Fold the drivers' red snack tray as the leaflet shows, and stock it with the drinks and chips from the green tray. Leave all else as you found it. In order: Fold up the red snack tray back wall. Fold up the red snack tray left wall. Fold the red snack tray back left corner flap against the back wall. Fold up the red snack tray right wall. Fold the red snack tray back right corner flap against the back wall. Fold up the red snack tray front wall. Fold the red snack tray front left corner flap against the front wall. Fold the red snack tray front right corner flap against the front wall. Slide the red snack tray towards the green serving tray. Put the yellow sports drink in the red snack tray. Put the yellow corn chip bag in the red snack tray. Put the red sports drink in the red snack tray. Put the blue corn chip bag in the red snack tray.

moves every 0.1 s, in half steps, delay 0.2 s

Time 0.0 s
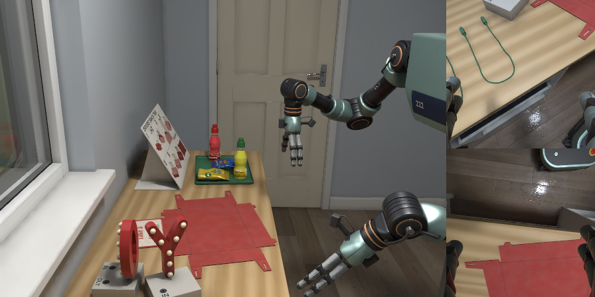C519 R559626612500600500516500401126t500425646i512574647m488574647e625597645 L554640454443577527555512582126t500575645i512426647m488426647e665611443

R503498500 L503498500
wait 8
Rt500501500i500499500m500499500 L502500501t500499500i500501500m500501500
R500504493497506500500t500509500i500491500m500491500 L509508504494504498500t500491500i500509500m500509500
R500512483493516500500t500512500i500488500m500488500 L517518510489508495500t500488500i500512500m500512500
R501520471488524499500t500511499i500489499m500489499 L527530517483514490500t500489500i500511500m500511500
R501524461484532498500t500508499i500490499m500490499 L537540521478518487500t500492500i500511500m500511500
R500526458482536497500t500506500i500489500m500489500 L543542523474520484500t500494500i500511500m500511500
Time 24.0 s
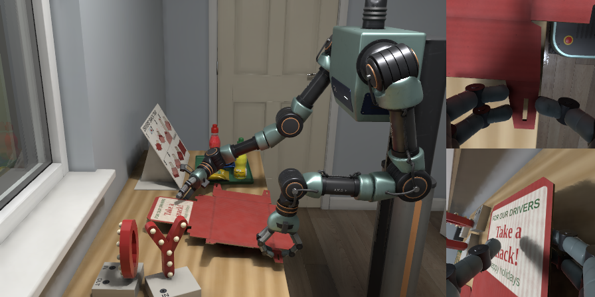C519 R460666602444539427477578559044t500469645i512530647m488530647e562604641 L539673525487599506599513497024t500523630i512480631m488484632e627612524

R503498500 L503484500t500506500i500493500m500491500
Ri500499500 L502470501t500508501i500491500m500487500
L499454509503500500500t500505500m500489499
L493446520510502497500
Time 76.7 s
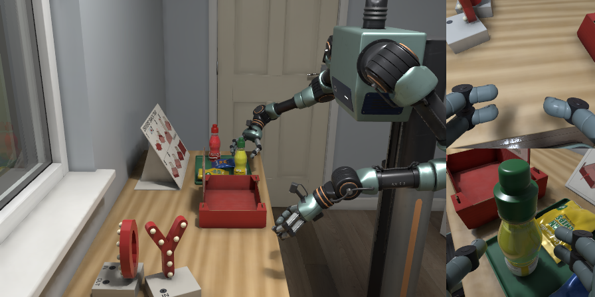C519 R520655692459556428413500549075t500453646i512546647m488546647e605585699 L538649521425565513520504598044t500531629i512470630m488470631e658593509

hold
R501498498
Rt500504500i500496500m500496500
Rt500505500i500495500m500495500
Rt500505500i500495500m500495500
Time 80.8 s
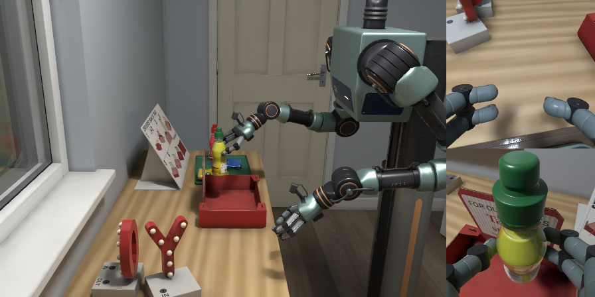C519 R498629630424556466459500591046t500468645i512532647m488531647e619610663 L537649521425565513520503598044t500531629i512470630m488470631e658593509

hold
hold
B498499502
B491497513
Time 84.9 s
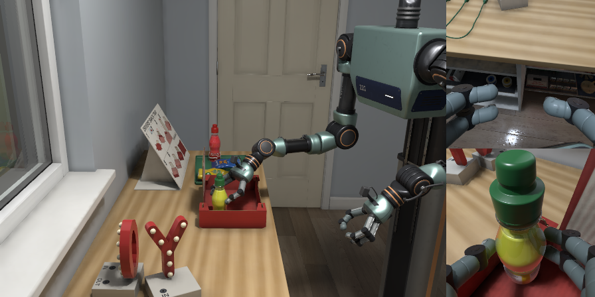C519 R499657589437556446435500576053t500464645i512534647m488533647e612616643 L584649513425565491491504600044t500531629i512470630m488470631e703593536

Rt500494500
Rt500499500
R503498502
R511490508
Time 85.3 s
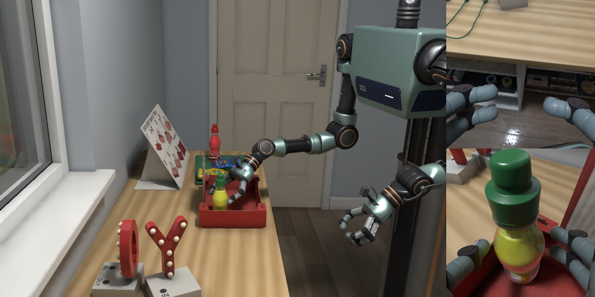C519 R499657589437556446435500576069t500456645i512541647m488541647e612616643 L584649514425565491491504600044t500531629i512470630m488470631e703593536

R522480518
R534468529
R543462540500502500500t500496500i500505500m500505500
R537466558500506500500t500488500i500513500m500513500
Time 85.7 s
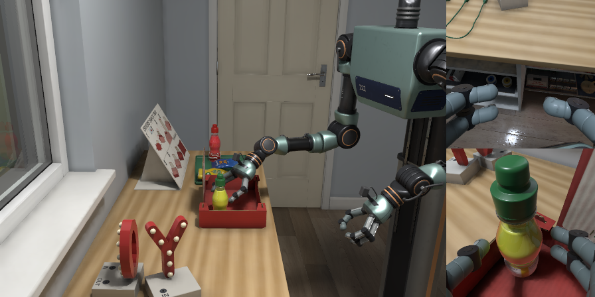C519 R503654592437556446435500576068t500456645i512541647m488542647e616616646 L584649513425565491491504600044t500531629i512470630m488470631e703593536

R527478576501510498500t500486500i500515500m500514500
R508494592501518496500
R493506600502522494500
R483508603502524494500
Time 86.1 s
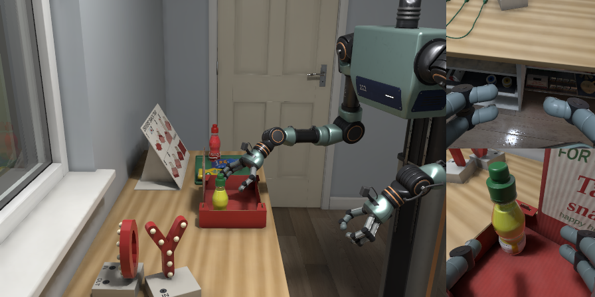C519 R508649604435557450439500579093t500445646i512554647m488554647e621614656 L584649513425565491491503600044t500531629i512470630m488470631e703593536

R480506604503526495500m500501500
R481502607503526495500
R480498604502526494500
R480500604502526494500
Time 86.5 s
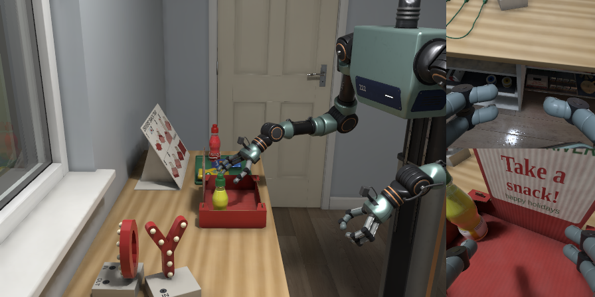C519 R504651629429561464456501590098t500442645i512557647m488557647e619607679 L584649514425565491491504600044t500531629i512470630m488470631e703593536

R479500605502528494500
R479502605505528493500
R479506603505526493500
R480510604503526492500
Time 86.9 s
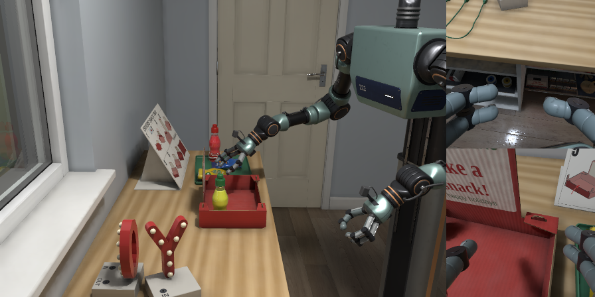C519 R501651648427564476471502596098t500442645i512557647m488557647e616599691 L584649514425565491491504600044t500531629i512470630m488470631e703593536

R482514605502528494500
R483520603502528494500
R485524597505526493500
R487522581503520495500
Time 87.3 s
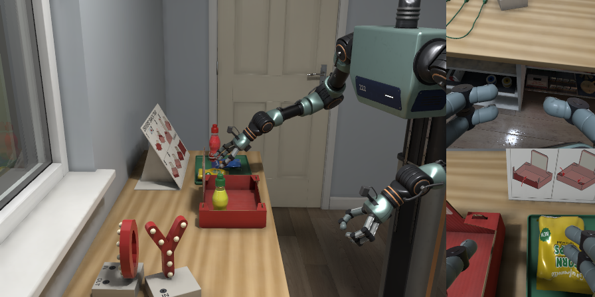C519 R496654673427568493492502600098t500442645i512557647m488557647e610590702 L584649514425565491491504600044t500531629i512470630m488470631e703593536

R490516556502514497500
R495508531501508498500
R500500510501504498500
hold
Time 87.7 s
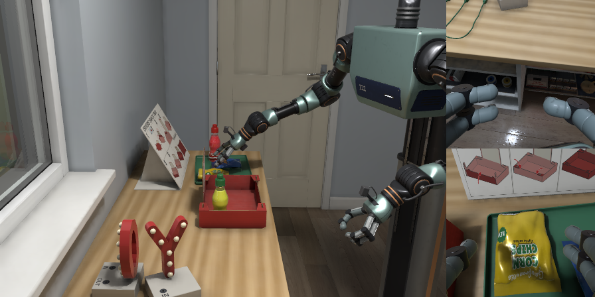C519 R494658686429571502503500600098t500442645i512557647m488557647e607588703 L584649514425565491491504600044t500531629i512470630m488470631e703593536

hold
R499510492
R495522489
R493536490
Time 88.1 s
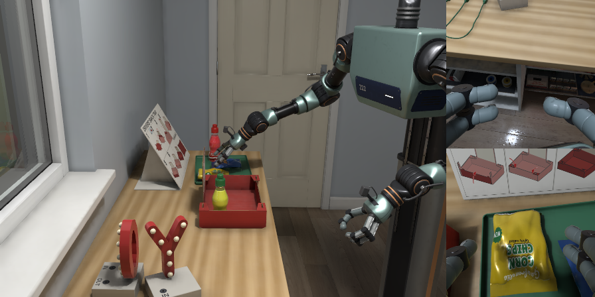C519 R494658686430571502503500600098t500442645i512557647m488557647e607588703 L584649514425565491491504600044t500531629i512470630m488470631e703593536

R491542491
R490546493
R490542497
R491534499
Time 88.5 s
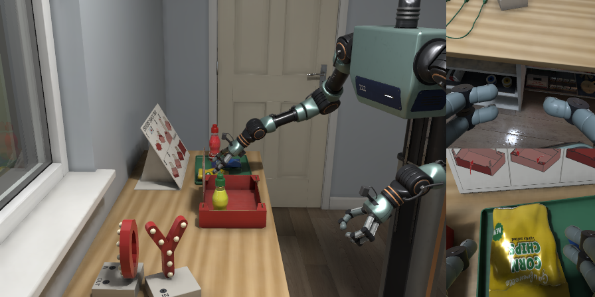C519 R492668684429571502503500600098t500442645i512557647m488557647e606597694 L584649514425565491491504600044t500531629i512470630m488470631e703593536

R494524498
R497510500
R500502500
hold
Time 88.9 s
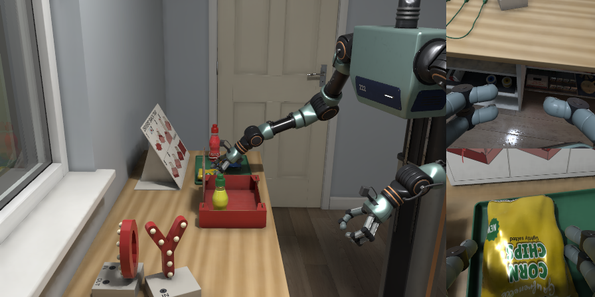C519 R490673684430571502503500600098t500442645i512557647m488557647e604600689 L584649514425565491491504600044t500531629i512470630m488470631e703593536

Rt500505500i500496500m500496500
Rt500513500i500488500m500488500
hold
Ri500488500m500488500
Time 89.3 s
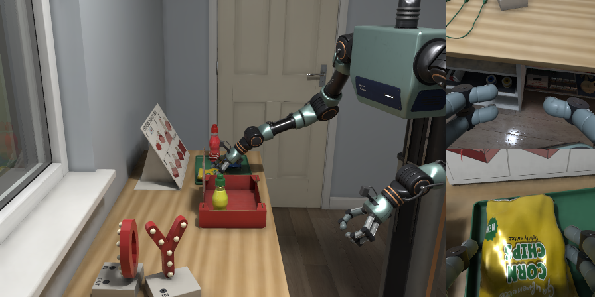C519 R490673684430571502503500600089t500447646i512553647m488552647e604600689 L584649514425565491491504600044t500531629i512470630m488470631e703593536

Rt500504500i500488500m500489500
Rt500504500i500495500m500495500
Rt500506500i500495500m500495500
Rt500508500i500496500m500496500
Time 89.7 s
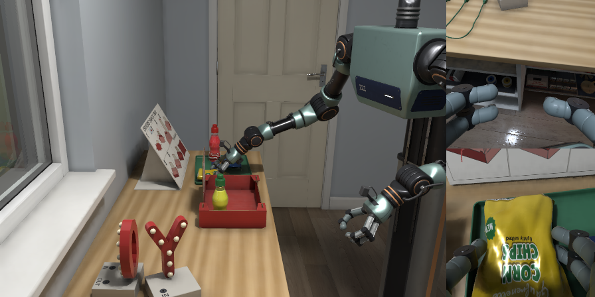C519 R490673684430571502503500600069t500454646i512540647m488541647e604600689 L584649514425565491491504600044t500531629i512470630m488470631e703593536

Rt500502500i500494500m500494500
Rt500506499i500490499m500490499
R501496498t500510498i500488498m500488498
R501484498t500511498i500489498m500489498
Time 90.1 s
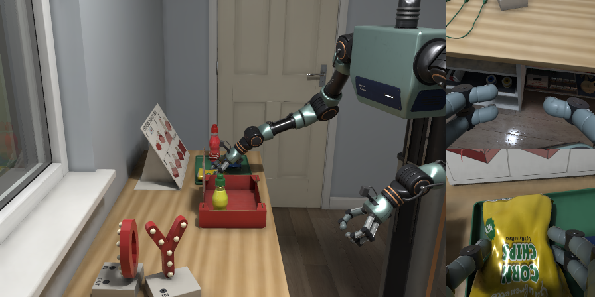C519 R490673684430571502503500600060t500459646i512535647m488536647e604600689 L584649514425565491491504600044t500531629i512470630m488470631e703593536

R501470498t500508499i500492499m500492499
R503448495500502500500t500504500i500495500
R506432487500504500500m500496500
R513422468500510500500t500501501
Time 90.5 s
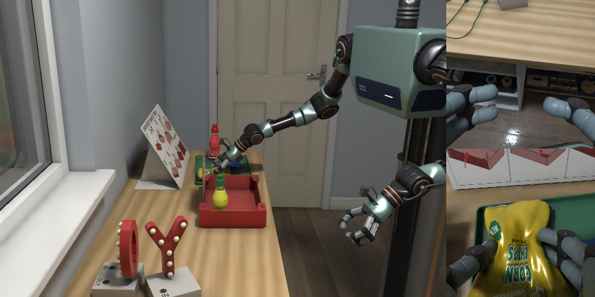C519 R490668684430571503504500600043t500467644i512526645m488528646e605598693 L584649514425565491491504600044t500531629i512470630m488470631e703593536

R525422444500514500500t500500501i500500501m500497501
R538432426499516502500
R546444418500514503500m500498500
R552460412
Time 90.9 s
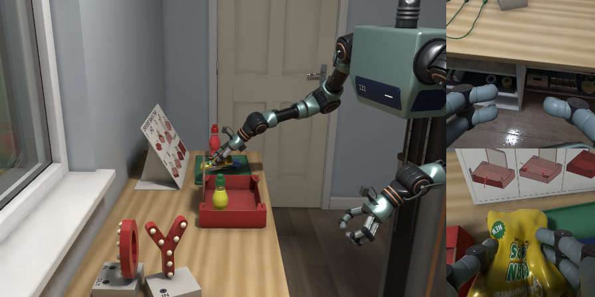C519 R495653674430571508512500599044t500465646i512525646m488527647e609595696 L584649514425565491491504600044t500531629i512470630m488470631e703593536

R553468408500504500500
R553480408500500500500
R549486403500496500500t500501500
R545494399500492500500
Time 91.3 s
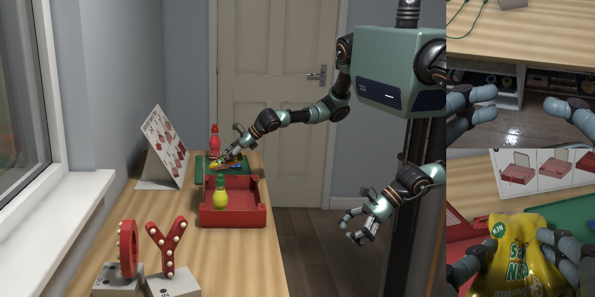C519 R506646656430570511516500599044t500465646i512525646m488527647e618604684 L584649514425565491491504600044t500531629i512470630m488470631e703593536

R535498395500488500500
R524504394500484500500
R509506394500480500500
R491506395498476499500
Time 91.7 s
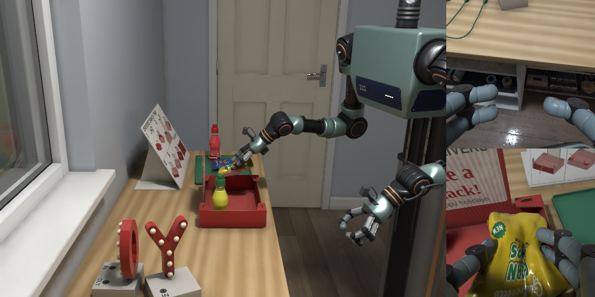C519 R513646635429570506508500600044t500465646i512525646m488527647e629613658 L584649514425565491491504600044t500531629i512470630m488470631e703593536

R478506399498474499500
R475504421498476499500
R479502443500482500500
R488500472
